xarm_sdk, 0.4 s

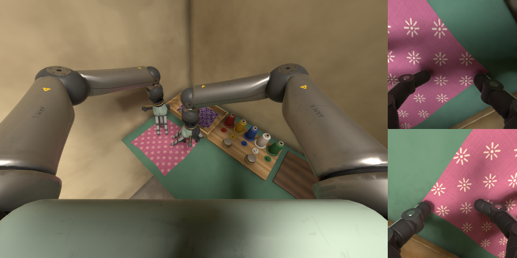R 472 18 820, 0 2 -100, -6 100 2, 51, tips 0 -35 145, 23 100 131, 0 34 146, -23 96 135. L 616 185 818, -1 0 -100, 100 6 -1, 52, tips 0 35 145, 23 -103 129, 0 -34 147, -23 -103 129. Base. Head 0 56. Camera 124 1 1455, 56 0 -83, 0 -100 0
right.set_servo_cartesian([472.3, 18.2, 820.5, 178.9, 0.0, -176.7])
right.set_gripper_position(346)
right.move_thumb(0.0, -35.1, 145.1)
right.move_index(23.0, 100.4, 131.1)
right.move_middle(0.0, 34.0, 146.4)
right.move_ring(-23.0, 95.6, 135.1)
left.set_servo_cartesian([616.1, 185.4, 818.4, -179.4, 0.2, 93.6])
left.set_gripper_position(347)
left.move_thumb(0.0, 35.2, 145.0)
left.move_index(23.0, -102.7, 129.0)
left.move_middle(0.0, -34.1, 146.6)
left.move_ring(-23.0, -102.5, 129.0)
base.move(0.0, 0.0, 0.0)
head.move(0.0, 56.0)

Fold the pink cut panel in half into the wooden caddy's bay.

right.set_servo_cartesian([472.6, 17.5, 815.2, 179.0, 0.0, -176.7])
right.set_gripper_position(352)
right.move_thumb(0.0, -35.3, 145.1)
right.move_index(23.0, 103.5, 128.1)
right.move_middle(0.0, 34.2, 146.4)
right.move_ring(-23.0, 99.6, 131.5)
left.set_servo_cartesian([615.1, 185.7, 814.1, -179.4, 0.2, 93.6])
left.set_gripper_position(354)
left.move_thumb(0.0, 35.5, 145.1)
left.move_index(23.0, -102.6, 129.2)
left.move_middle(0.0, -34.3, 146.6)
left.move_ring(-23.0, -102.0, 129.6)
base.move(0.0, 0.1, 0.0)
